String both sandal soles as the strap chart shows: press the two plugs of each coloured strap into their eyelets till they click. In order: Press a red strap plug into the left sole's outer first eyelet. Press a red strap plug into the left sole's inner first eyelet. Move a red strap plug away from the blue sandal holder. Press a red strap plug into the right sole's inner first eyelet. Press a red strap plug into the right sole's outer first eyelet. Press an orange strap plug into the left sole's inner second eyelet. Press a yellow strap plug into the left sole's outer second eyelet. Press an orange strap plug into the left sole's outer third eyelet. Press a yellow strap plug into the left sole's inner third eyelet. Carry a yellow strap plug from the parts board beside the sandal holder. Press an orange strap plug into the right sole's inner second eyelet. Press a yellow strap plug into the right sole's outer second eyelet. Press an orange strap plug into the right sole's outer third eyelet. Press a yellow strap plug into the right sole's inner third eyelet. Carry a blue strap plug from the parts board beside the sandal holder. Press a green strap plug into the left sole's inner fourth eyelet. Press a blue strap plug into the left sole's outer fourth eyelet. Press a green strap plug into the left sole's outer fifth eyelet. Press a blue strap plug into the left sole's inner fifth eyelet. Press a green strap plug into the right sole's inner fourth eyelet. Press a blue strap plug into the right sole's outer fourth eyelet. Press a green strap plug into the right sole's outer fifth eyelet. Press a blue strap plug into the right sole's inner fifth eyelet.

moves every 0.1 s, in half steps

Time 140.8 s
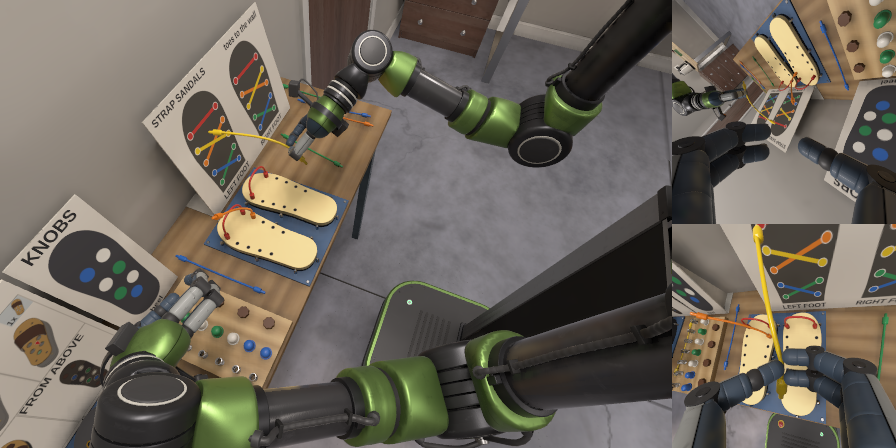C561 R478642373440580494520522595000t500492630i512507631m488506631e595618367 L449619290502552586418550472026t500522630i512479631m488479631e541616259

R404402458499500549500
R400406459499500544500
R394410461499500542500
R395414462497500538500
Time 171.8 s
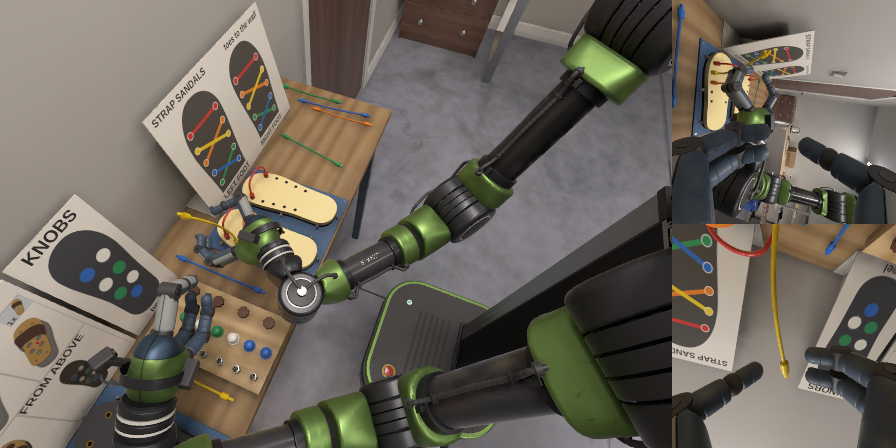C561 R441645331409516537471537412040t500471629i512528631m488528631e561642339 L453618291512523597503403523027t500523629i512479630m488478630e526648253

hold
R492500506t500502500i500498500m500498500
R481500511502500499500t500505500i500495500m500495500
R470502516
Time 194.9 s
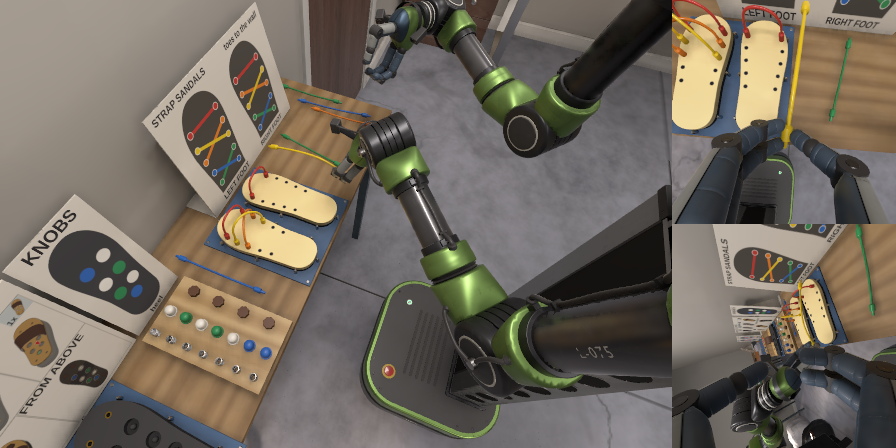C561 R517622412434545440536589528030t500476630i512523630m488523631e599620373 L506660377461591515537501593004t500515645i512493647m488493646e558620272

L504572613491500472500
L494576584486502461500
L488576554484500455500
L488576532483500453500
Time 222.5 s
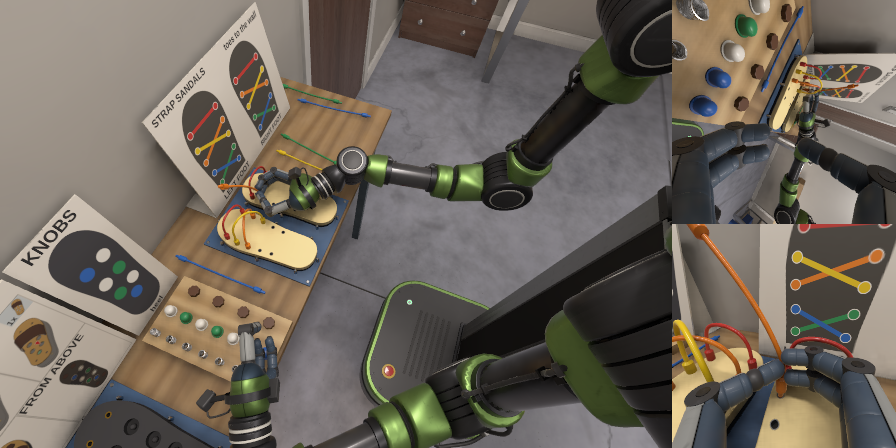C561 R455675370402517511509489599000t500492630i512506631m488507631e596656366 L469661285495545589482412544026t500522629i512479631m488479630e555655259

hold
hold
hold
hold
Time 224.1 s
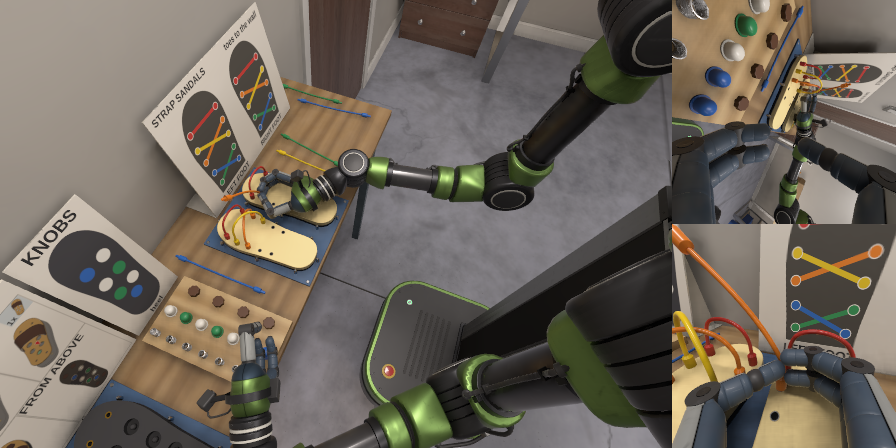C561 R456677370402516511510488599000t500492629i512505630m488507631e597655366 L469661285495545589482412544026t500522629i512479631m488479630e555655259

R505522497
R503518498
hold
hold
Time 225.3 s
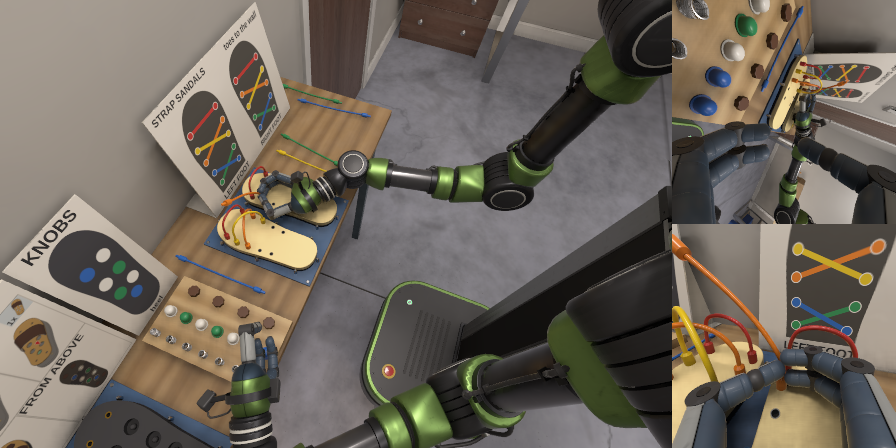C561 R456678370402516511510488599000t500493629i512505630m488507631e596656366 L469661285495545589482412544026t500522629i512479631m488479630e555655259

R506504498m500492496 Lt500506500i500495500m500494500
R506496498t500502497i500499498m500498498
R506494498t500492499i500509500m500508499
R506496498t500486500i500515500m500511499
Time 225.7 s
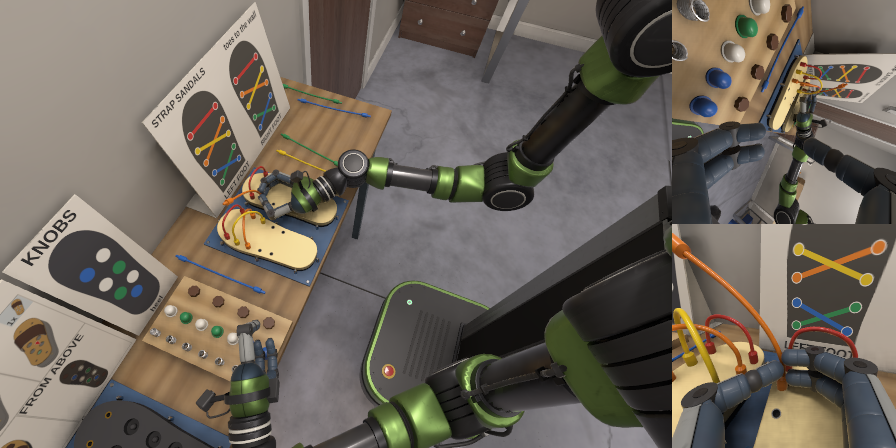C561 R456678369402518511509489599003t500489628i512509630m488510630e597656366 L468661285495545589482412544036t500528629i512474631m488474630e555656259

R511496498t500485501i500516501m500513500
R514494500t500490501
R525494498t500496500i500505500
R537492497i500501500
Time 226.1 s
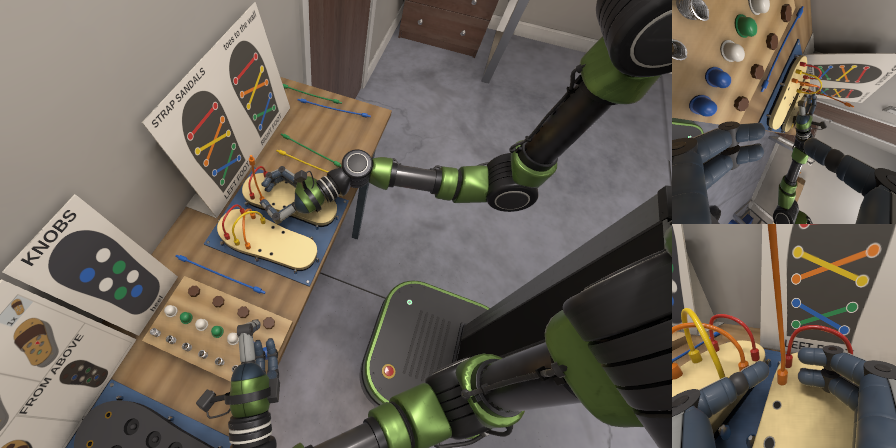C561 R459677369402517511509489599027t500477629i512522631m488521631e599656365 L469661285495545589482412544037t500528629i512474631m488473630e555655259

R552486494t500501500
R561476497504498502500 L503500505498500501500
R560462510524490508500 L506502527494506502500
R552452527551482514500 L511506555485510503500
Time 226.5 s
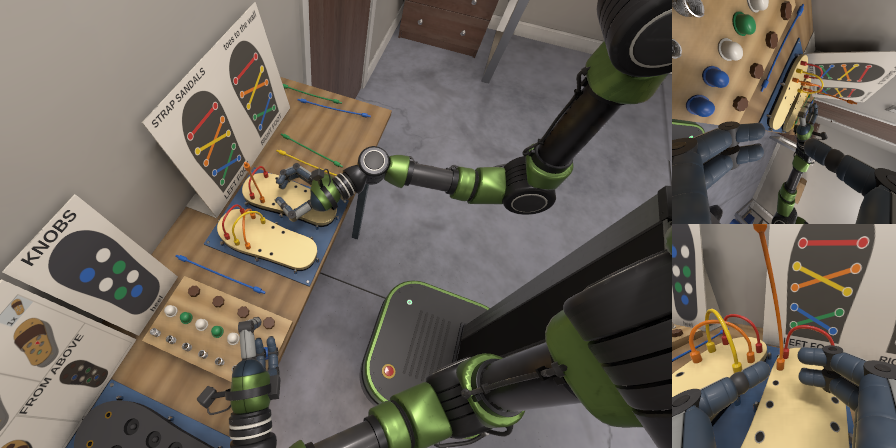C561 R468672369402514510507482598027t500478629i512521631m488521631e608656364 L469661287496547588483413546037t500528629i512474631m488473630e555655259

R539450544571476520500 L517512593476518504500
R527452551579472521500 L523518620468524502500
R522454555582470522500 L531518639465528502500
R522456558581470520500 L536518642463530503500
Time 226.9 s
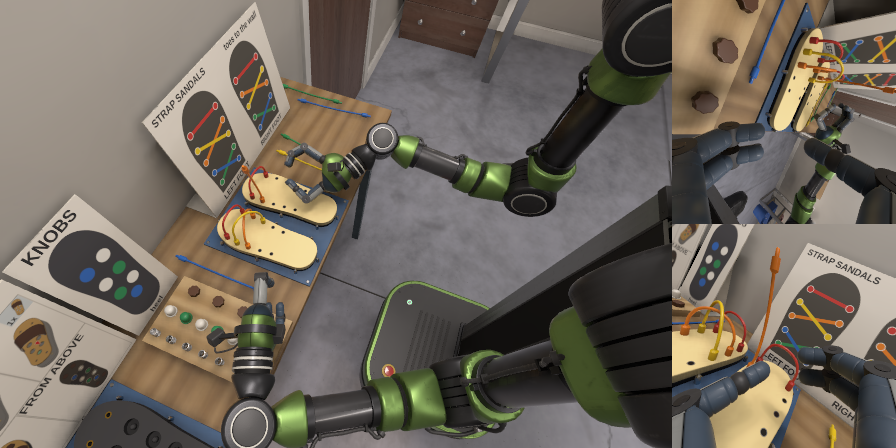C561 R473664377400500496497440580026t500478629i512521631m488521631e609656363 L473664307507562578492422563037t500528629i512474631m488473630e555656261

R526456560581470520500 L543516642463530506500
R530456559582468517500 L547514642461528507500
R534454561582468517500 L552512641463528510500
R538452564582468515500 L552510641463528513500
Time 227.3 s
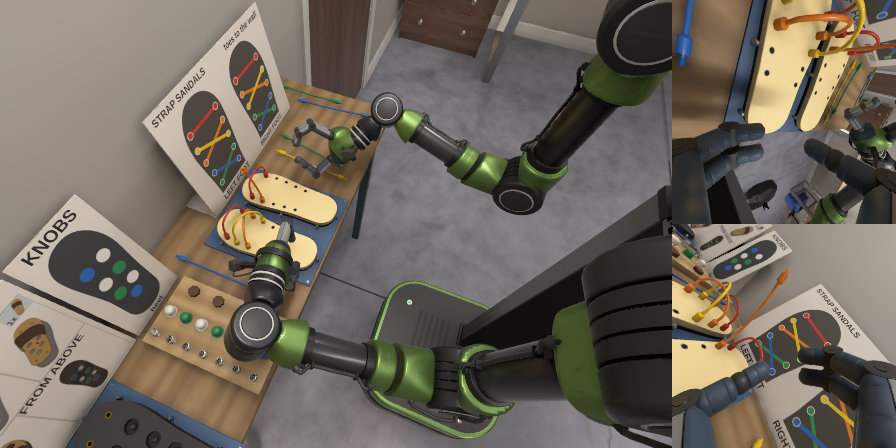C561 R478656387403496476493409542026t500478629i512521631m488521631e605656364 L481668331516578560507439579037t500528629i512474631m488473630e553655264

R544450565582466515500 L550512642466526513500
R544446565582466515500 L547512642464526515500
R545442564582466515500 L546516643467524515500
R542440563582466515500 L543518642467524515500
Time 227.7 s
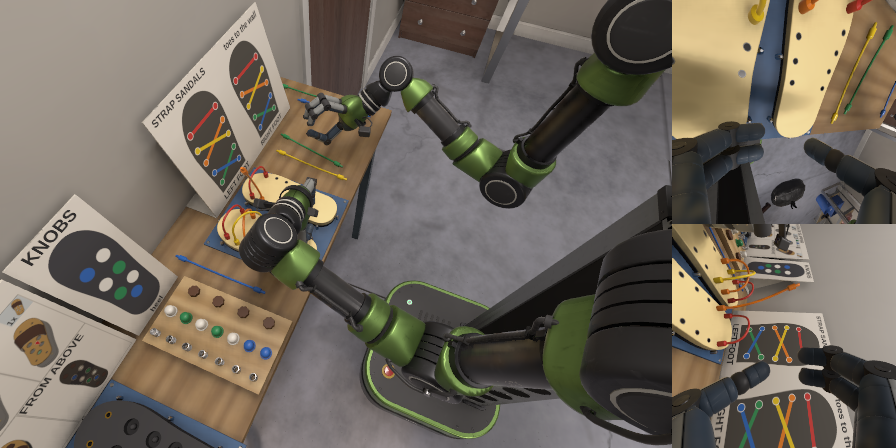C561 R486648398410504457498400494026t500478629i512521631m488521631e599656368 L488671354517590539524458587037t500528629i512474631m488473630e545654272

R541440561581466513500 L541522643467522515500
R537440559581466513500 L540522645465520516500
R535440559582466510500 L541524643465518516500
R535440559582466510500 L543526640465518516500
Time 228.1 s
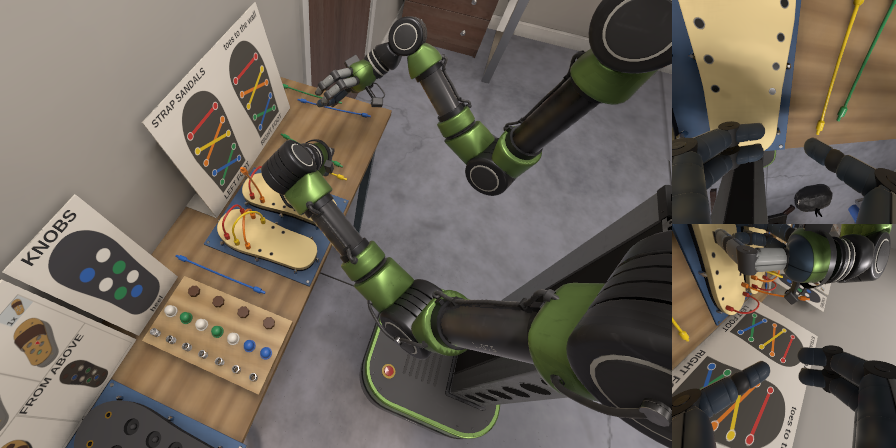C561 R491639407418519447509412454026t500478629i512521631m488521631e593655375 L494674375513597520536476590037t500528629i512474631m488473630e538649288

R536440560582464507500 L543530621468516514500
R536442558580464508500 L540532599475512512500
R536446550574468506500 L529534565482508510500
R534452540562474506500 L520534537489504505500
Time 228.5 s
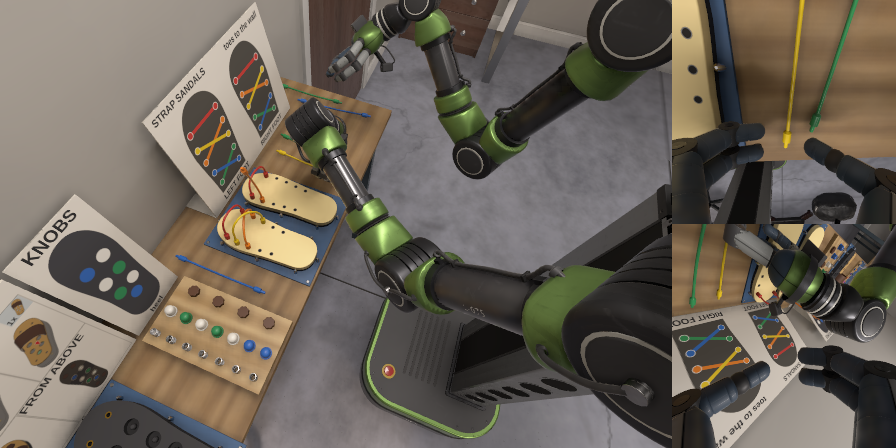C561 R498629419429544446527446420026t500478629i512521631m488521631e586652384 L501681394506600502545496589037t500528629i512474631m488473630e535641305

R528462527548480504500 L510524515
R521472517534486504500
R513482508520492501500
hold
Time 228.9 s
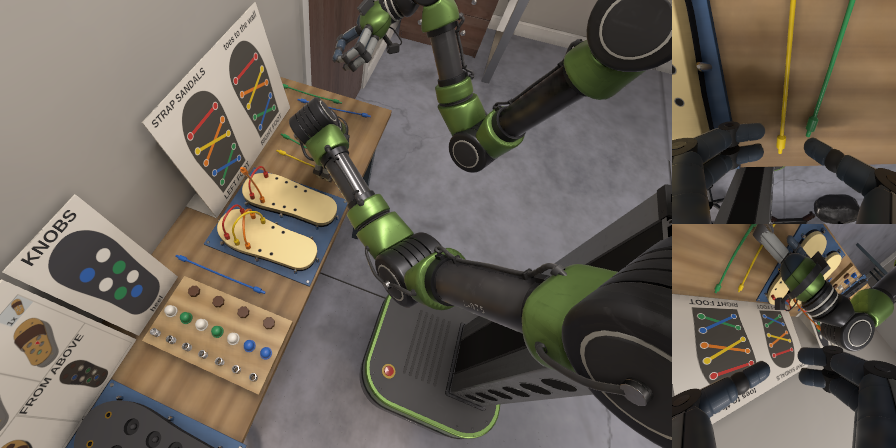C561 R502625422432553450535463414026t500478629i512521631m488521631e584651388 L501684396506600500545497589037t500528629i512474631m488473630e535640307

hold
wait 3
R499498496 L499498496
R498498494
hold
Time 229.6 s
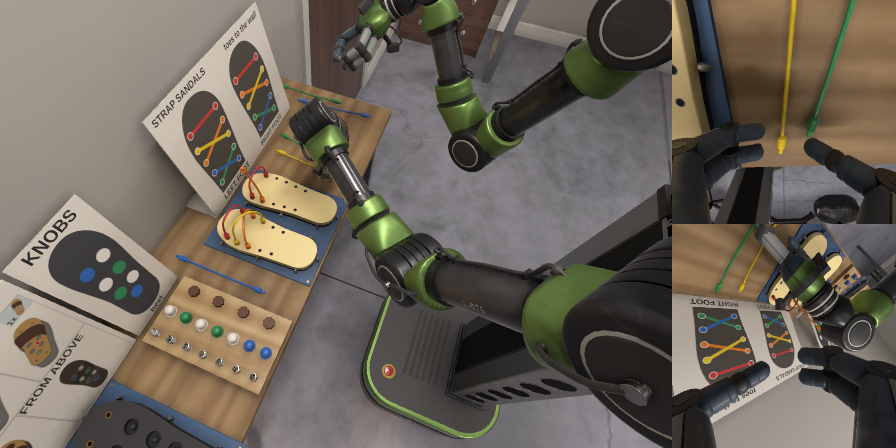C561 R502625422432554450535463414026t500478629i512521631m488521631e584651388 L501683395506600501545497589037t500528629i512474631m488473630e535640306

hold
hold
hold
L502514496t500496500i500505500m500505500
L502532496
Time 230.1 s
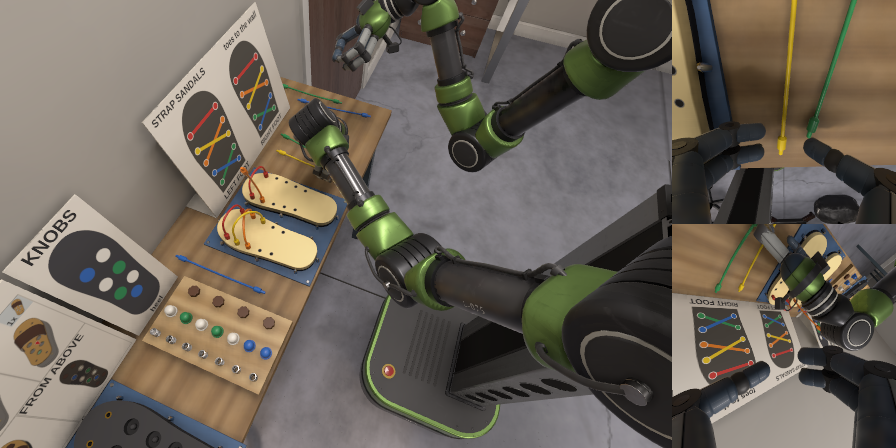C561 R501625422432554450535463414026t500478629i512521631m488521631e584651388 L501685395506600500545497589034t500526629i512475631m488475630e535640306

L502542496t500496500i500505500
L501540497t500496500i500505500m500505500
L501530497t500496500i500505500m500505500
L501522497t500496500i500505500
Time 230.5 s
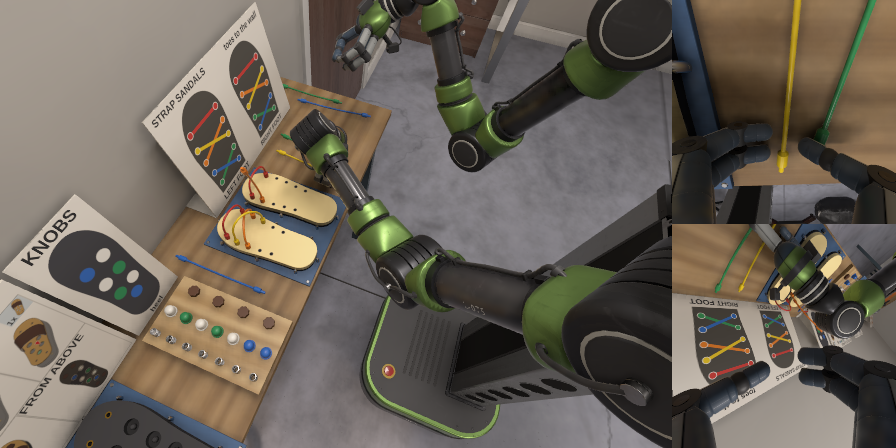C561 R501625422432554450535463414026t500478629i512521631m488521631e584651388 L501691395506600500545497589023t500521629i512481631m488481630e535641306

Lt500496500i500505500m500505500
Lt500496501i500505500m500505500
Lt500496501i500504501m500505500
Lt500496501i500504501m500505500
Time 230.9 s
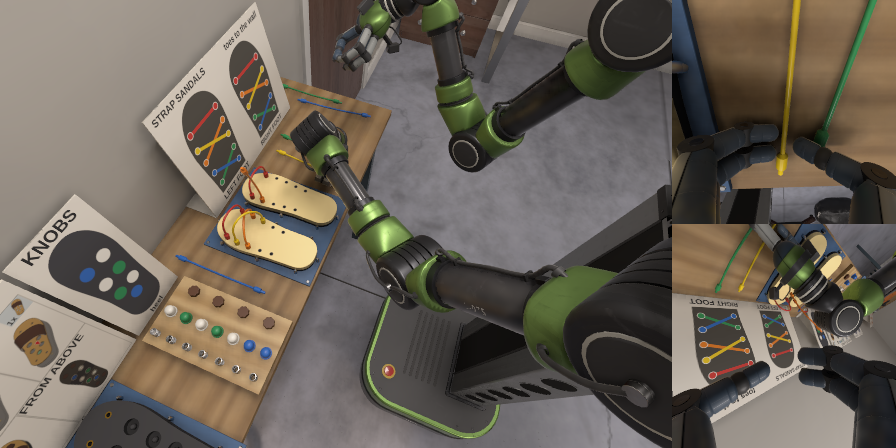C561 R502625422432553450535463414026t500478629i512521631m488521631e584651388 L501691395506600501545496589014t500517629i512486630m488486630e535641306

Lt500496501i500504501m500505501
Lt500496500i500505500m500505500
L501500494t500496500i500505500m500505500
L501492494t500496501i500505501m500505500
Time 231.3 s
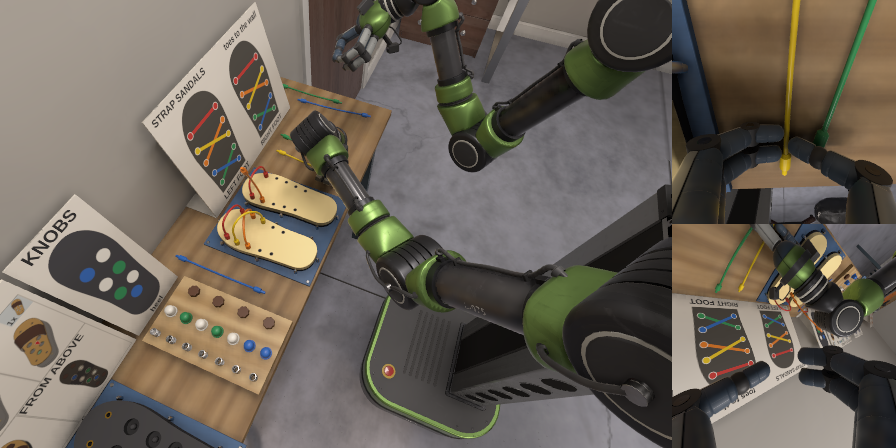C561 R501625422432554450535463414026t500478629i512521631m488521631e584651388 L501691395506600501545497589003t500512629i512492630m488492631e535641306

L502478496t500496501i500504501m500505500
L502462496t500496501i500505500m500505500
L503448498t500494499i500506499m500500499
L502442496t500499499i500507499
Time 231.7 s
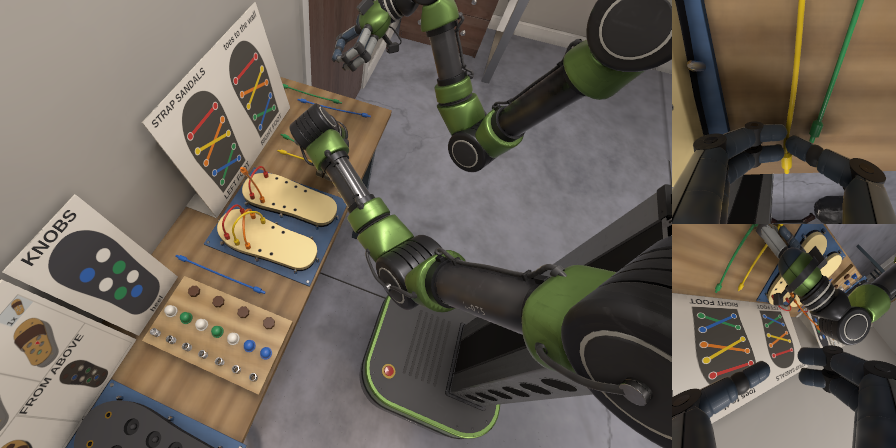C561 R501625422432554450535463414026t500478629i512521631m488521631e584651388 L501685395506600501545497589000t500510631i512494632m488493632e535641306

L502456499t500496498i500503498m500504498
Lt500496497i500503497m500506498
hold
hold
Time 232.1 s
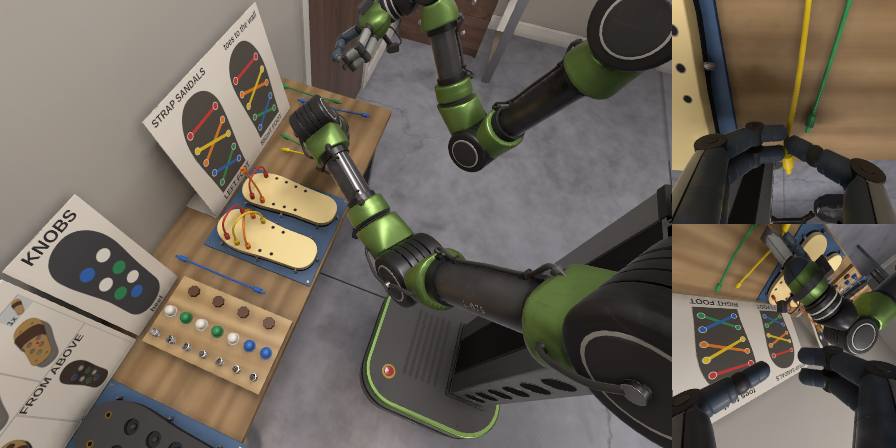C561 R501625422432554450535463414026t500478629i512521631m488521631e584651388 L501681395506600501545497589000t500510630i512495632m488495631e535640306

L501498497
hold
L501488497503500508500
L501476494502498518500
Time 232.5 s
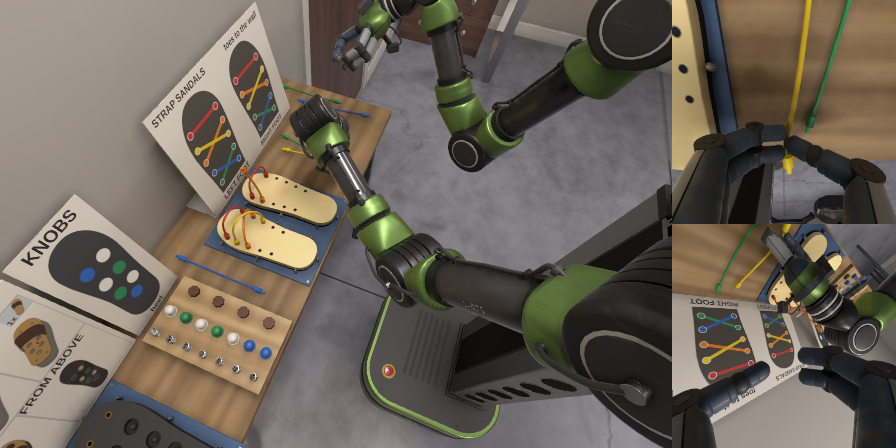C561 R501625422432554450535463414026t500478629i512521631m488521631e584651388 L501681395504600501545497589000t500510630i512494632m488495631e535640306

L496474493504494538500
L486482490506488556500
L470490491510484573500t500495497
L457488490512482579500i500504498m500504498
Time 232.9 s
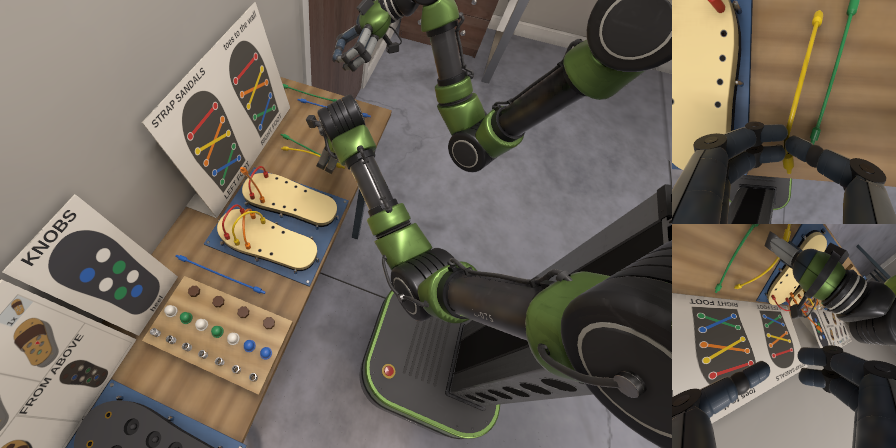C561 R502625422432553450535463414026t500478629i512521631m488521631e584651388 L497678394472596504538507592000t500510630i512494632m488495631e542645302

L445484494514482582500t500494496i500505497
R501498497 L436482495513482583500m500505497
L428486490513484583500t500493496
L419492484511486584500i500505497
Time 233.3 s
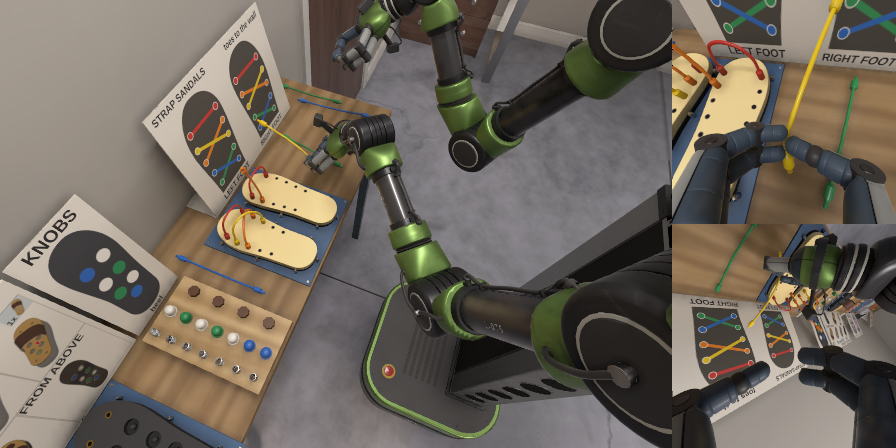C561 R501625422432554450535463414026t500478629i512521631m488521631e584651388 L487675394435576505525514596000t500510630i512495631m488495631e549649295

L411490475511490584500
L402480469509494585500
L407474466507500578500
L419476470505502564500
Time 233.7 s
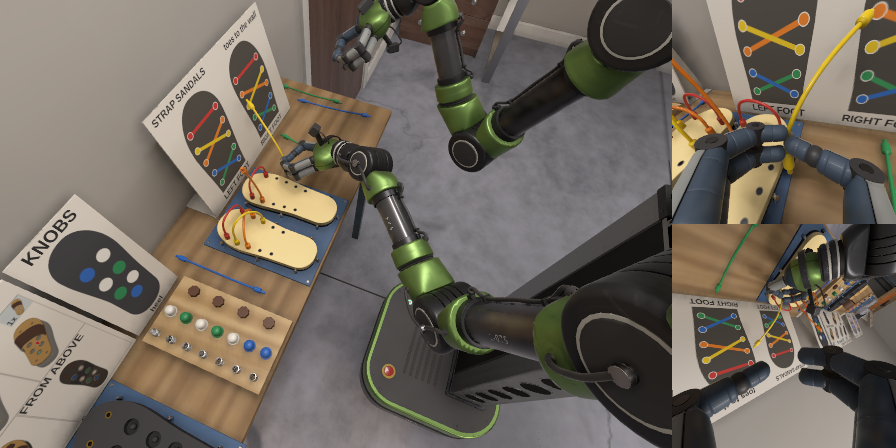C561 R501625422432554450535463414026t500478629i512521631m488521631e584651388 L468671389406533505511518598000t500509630i512495631m488495631e552651289

L444490478504504545500
L468508488502504528500
L486516493
Lt500495497i500504498m500504498
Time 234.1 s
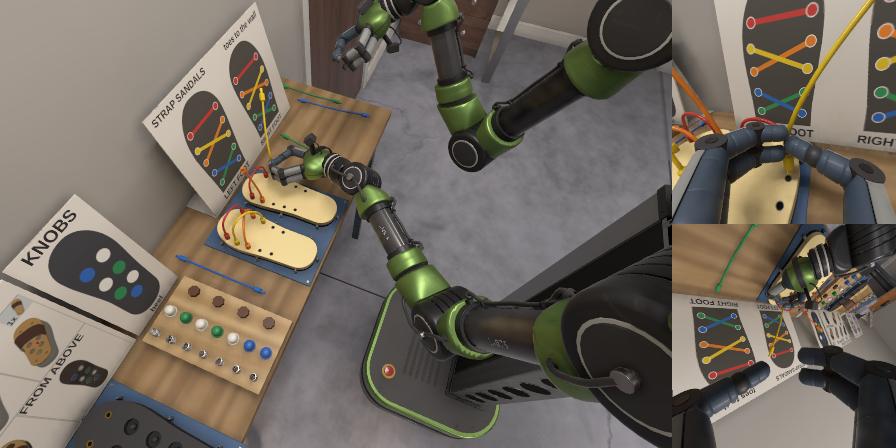C561 R501625422432554450535463414026t500478629i512521631m488521631e584651388 L462671387402517507510519598000t500509630i512495631m488495631e551652287

L499504496501500502500t500497498i500503498m500503498
hold
hold
Lt500496498
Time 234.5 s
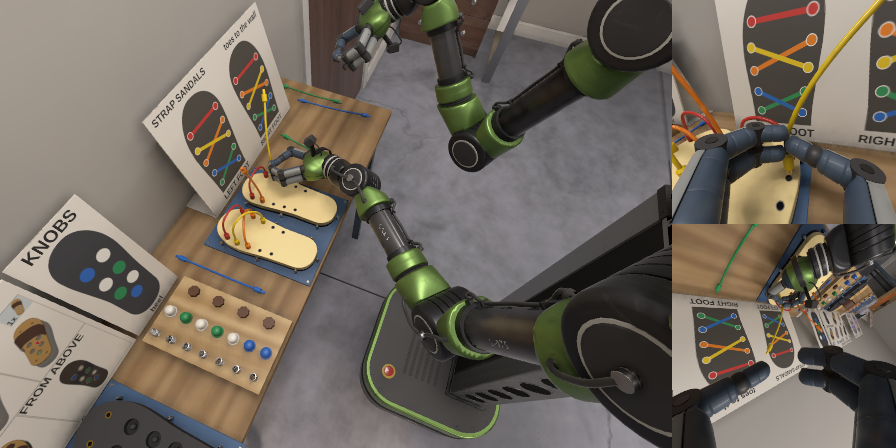C561 R502625422432554450535463414026t500478629i512521631m488521631e584651388 L462672387402517507510519598000t500510630i512495631m488495631e551652287

hold
hold
hold
hold
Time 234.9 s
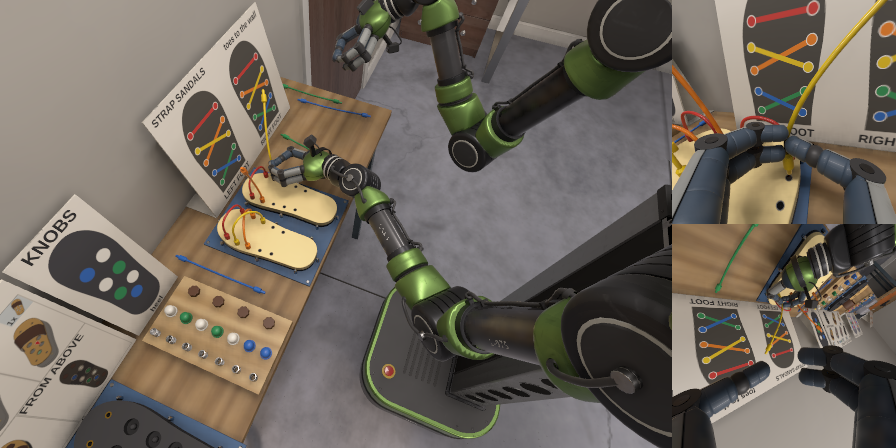C561 R501625422432554450535463414026t500478629i512521631m488521631e584651388 L462672387402517507510519598000t500510630i512495631m488495631e551652287

hold
hold
hold
hold
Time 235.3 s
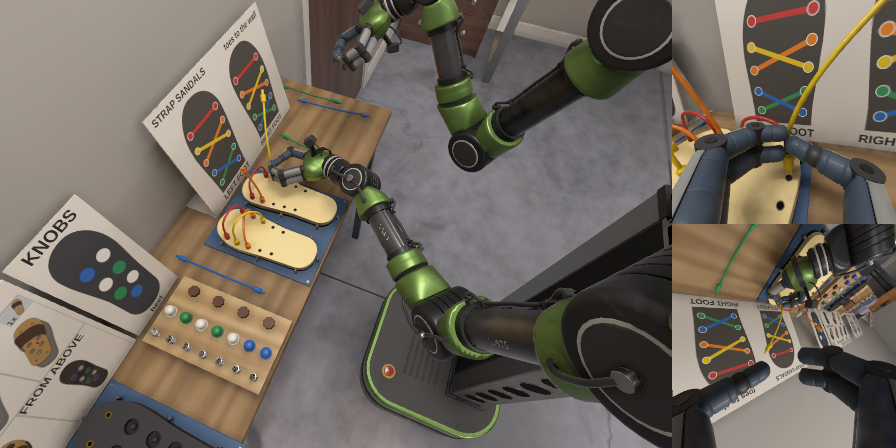C561 R501625422432554450535463414026t500478629i512521631m488521631e584651388 L462672387402517507510519598000t500510630i512495631m488495631e551652287

hold
L502506496501500509500
L504512495501500516500
L505516497501500516500
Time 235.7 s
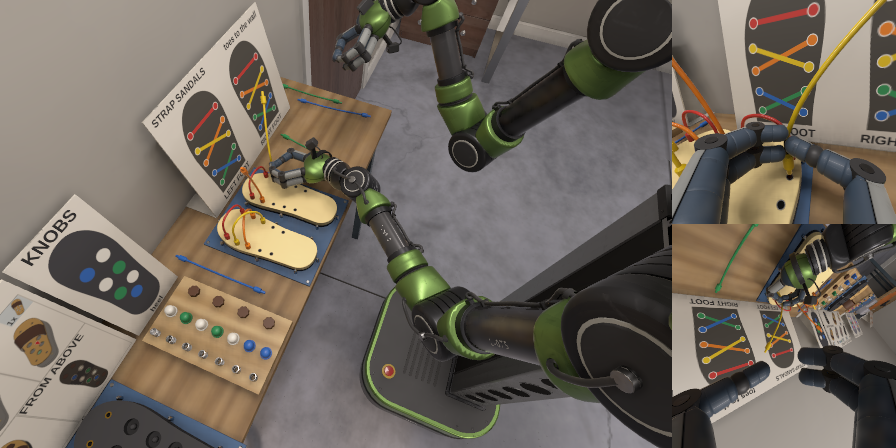C561 R501625422432554450535463414026t500478629i512521631m488521631e584651388 L462673386401513507509519598000t500510630i512495631m488495631e551652287

L503512498
L502508499
L501506497
L501504497
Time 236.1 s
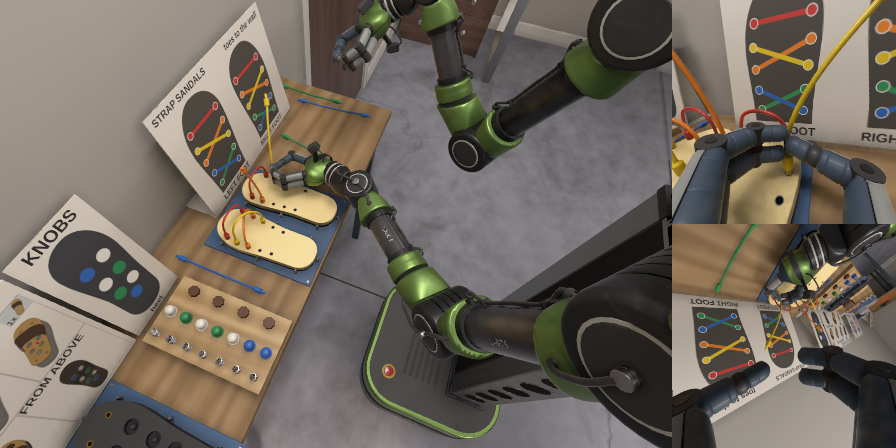C561 R502625422432554450535463414026t500478629i512521631m488521631e584651388 L463674386401509507508519598000t500510630i512495631m488495631e551652287

L502506496
hold
Lm500504498
Lt500495497
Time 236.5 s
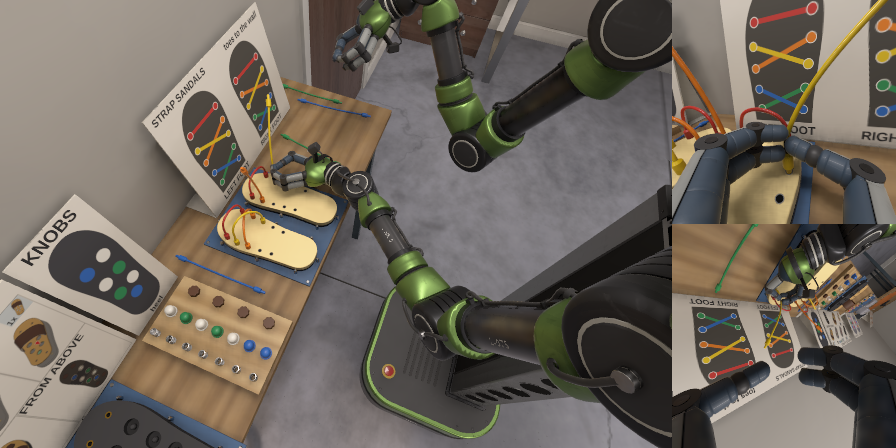C561 R502625422432553450535463414026t500478629i512521631m488521631e584651388 L463675386401509507508519598000t500510630i512495631m488495631e551652287

Lt500494497i500504498m500505498
Lm500505497
Lt500493496i500505497m500506497
hold
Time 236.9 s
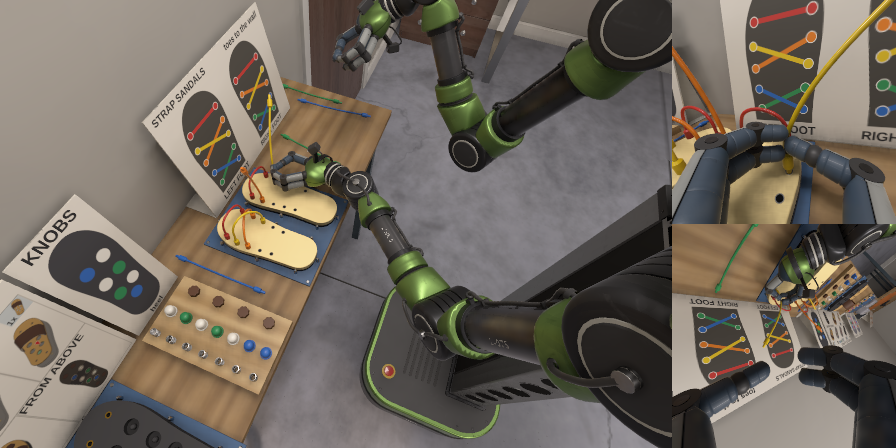C561 R502625422432554450535463414026t500478629i512521631m488521631e584651388 L463675386401509507508519598000t500509630i512495631m488495631e551652287

Lt500494496
hold
hold
hold
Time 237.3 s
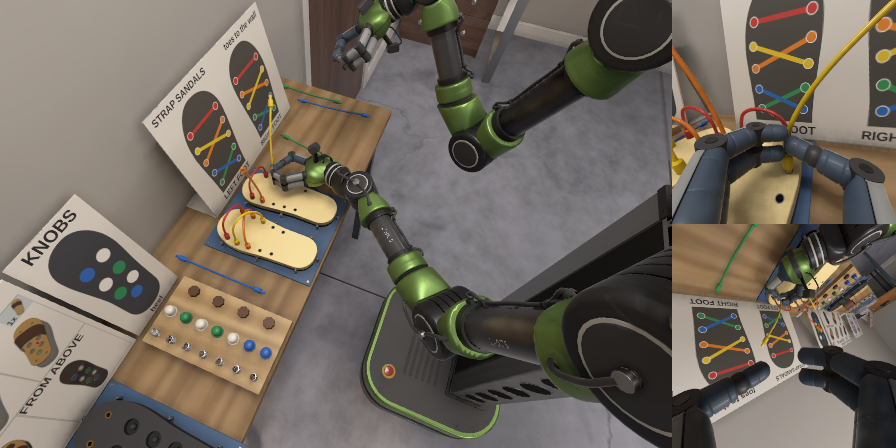C561 R502625422432554450535463414026t500478629i512521631m488521631e584651388 L463675386401509507508519598000t500509630i512495631m488495631e551652287

hold
hold
hold
hold
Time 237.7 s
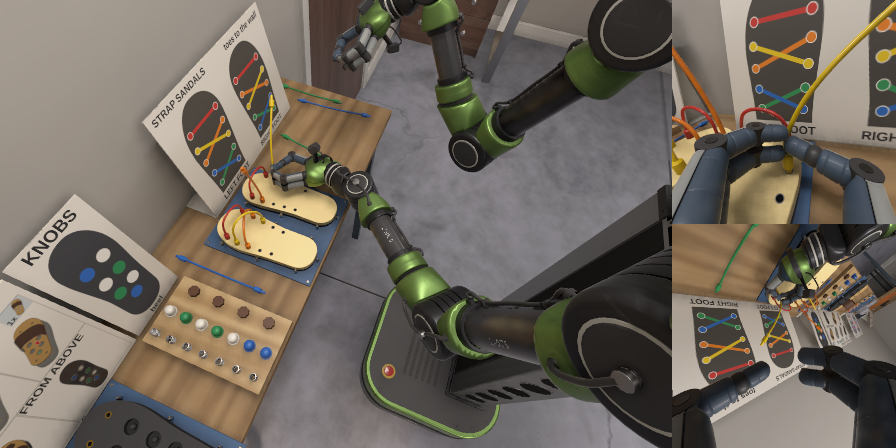C561 R502625422432554450535463414026t500478629i512521631m488521631e584651388 L463675386401509507508519598000t500509630i512495631m488495631e551652287

hold
hold
hold
hold
Lt500493496
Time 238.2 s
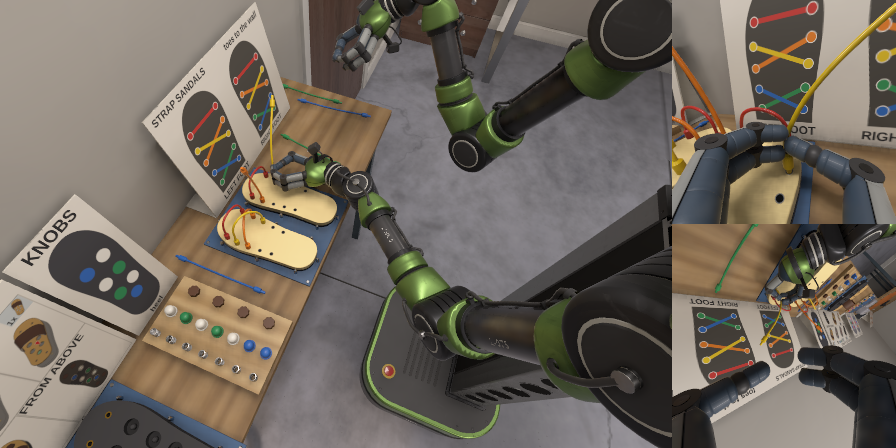C561 R502625422432554450535463414026t500478629i512521631m488521631e584651388 L463675386401509507508519598000t500509630i512495631m488495631e551652287

L505504497
L507504496
L508506494
L507508496
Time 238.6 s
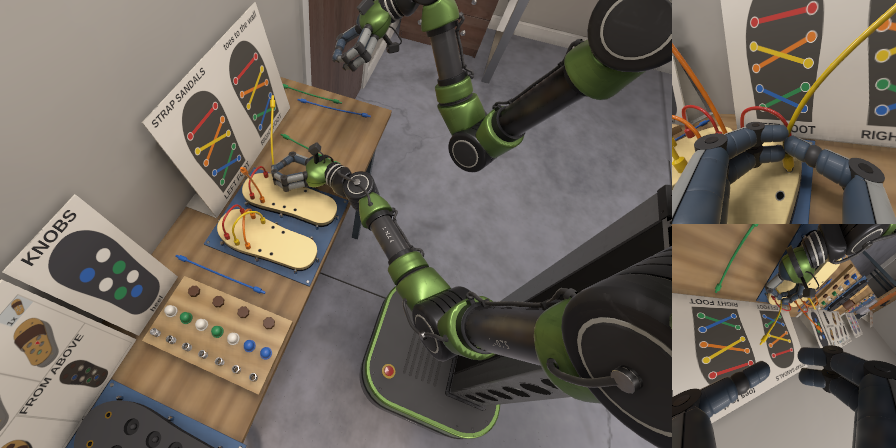C561 R502625422432554450535463414026t500478629i512521631m488521631e584651388 L463675386401509507508519598000t500509630i512495631m488494631e552652287

L505512497
L503514498
L503516498500500500500
L503516498
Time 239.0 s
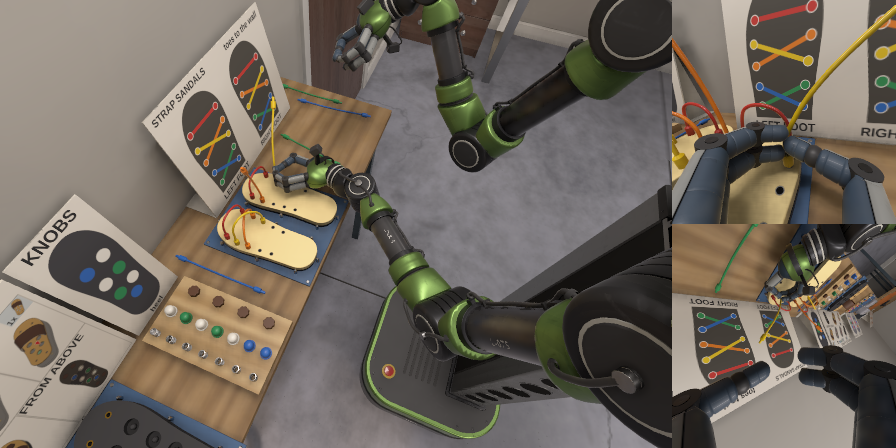C561 R502625422432553450535463414026t500478629i512521631m488521631e584651388 L464676386401508507508519598000t500508630i512495631m488494632e552652287

L502518496
L502520496
L502522496
L502522496
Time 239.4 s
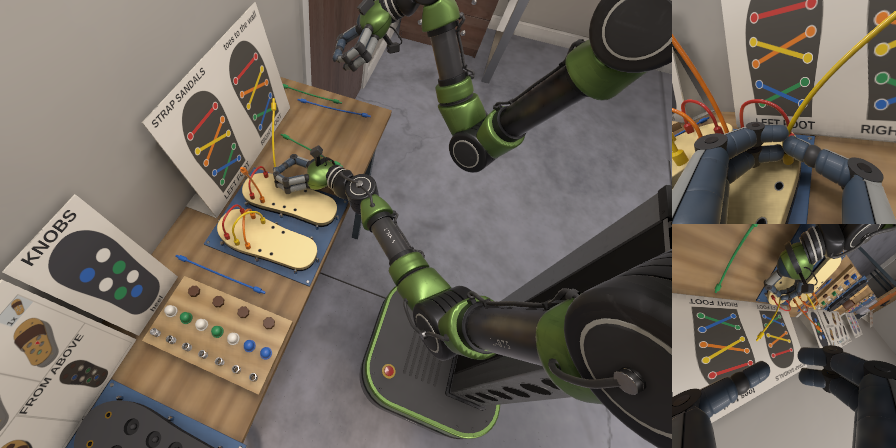C561 R502625422432554450535463414026t500478629i512521631m488521631e584651388 L464678386401508507508519598000t500508629i512495631m488493632e551652287

L501514497
hold
hold
hold
